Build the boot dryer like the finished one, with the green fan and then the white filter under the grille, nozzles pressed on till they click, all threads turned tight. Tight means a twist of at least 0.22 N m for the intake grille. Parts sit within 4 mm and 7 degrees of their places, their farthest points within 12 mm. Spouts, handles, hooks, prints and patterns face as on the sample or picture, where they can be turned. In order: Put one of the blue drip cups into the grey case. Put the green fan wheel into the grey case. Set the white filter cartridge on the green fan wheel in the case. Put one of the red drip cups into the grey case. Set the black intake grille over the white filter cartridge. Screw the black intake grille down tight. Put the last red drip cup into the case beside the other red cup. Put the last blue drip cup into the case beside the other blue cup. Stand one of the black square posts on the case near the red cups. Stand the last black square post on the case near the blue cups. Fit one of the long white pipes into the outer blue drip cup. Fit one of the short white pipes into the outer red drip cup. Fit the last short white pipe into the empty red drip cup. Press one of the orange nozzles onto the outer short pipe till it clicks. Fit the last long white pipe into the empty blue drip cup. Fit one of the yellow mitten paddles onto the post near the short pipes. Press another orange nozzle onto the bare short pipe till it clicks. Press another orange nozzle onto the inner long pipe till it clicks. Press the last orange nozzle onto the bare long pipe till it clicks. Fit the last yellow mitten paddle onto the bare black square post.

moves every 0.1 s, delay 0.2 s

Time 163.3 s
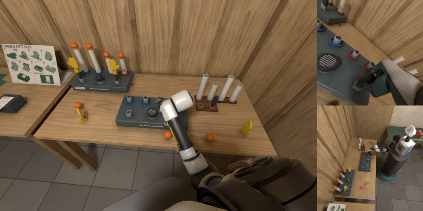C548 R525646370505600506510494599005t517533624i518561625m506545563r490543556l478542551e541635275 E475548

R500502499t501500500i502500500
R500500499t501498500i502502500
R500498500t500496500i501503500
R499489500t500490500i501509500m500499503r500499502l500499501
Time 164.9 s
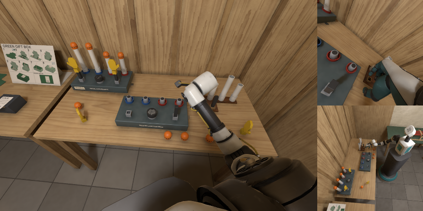C549 R550634382504600504510496599023t515520624i515573625m506543574r490540566l479540559e581616289 E475548

R553510524
R553512524500500501500
R552514524
R547513522500500501500
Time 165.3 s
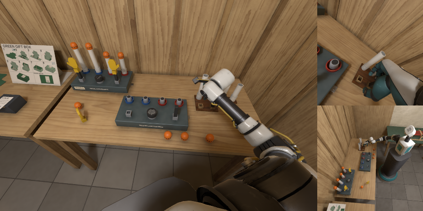C549 R570638391502600503511497599023t515520624i515573625m506543574r490540566l479539560e595602290 E475548

R540512519
R530511514
R521509509
R512506505
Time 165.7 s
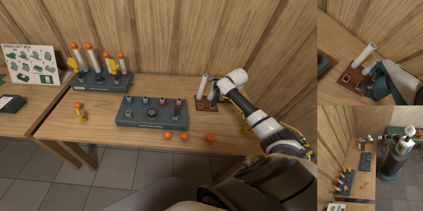C549 R588643399500600502511498599023t515520624i515573625m506543574r490540566l479539560e594600294 E475548

R506502502
R502500500
hold
hold
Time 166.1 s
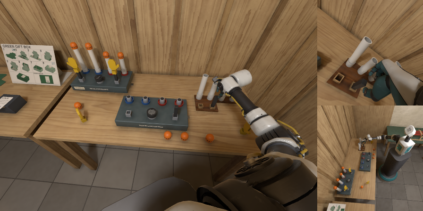C549 R593646402500600502511498599023t515520624i515573625m506543574r490540566l479539560e592600295 E475548

hold
R497507499
R496517499
R496524499
R498522499
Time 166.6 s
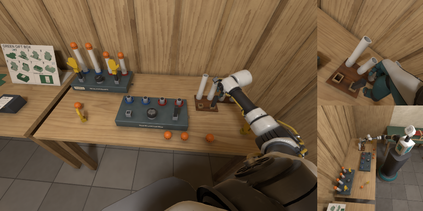C549 R593648402501600503511497599023t515520624i515573625m506543574r490540566l479539560e591602295 E475548

R499518499
R499513498
R499507498
hold
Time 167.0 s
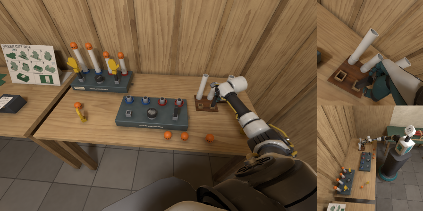C549 R592656402501600502511498599023t515520624i515573625m506543574r490540566l479539560e587606295 E475548

hold
hold
Rt500504500i500495500
hold
Rt500504500i500495500
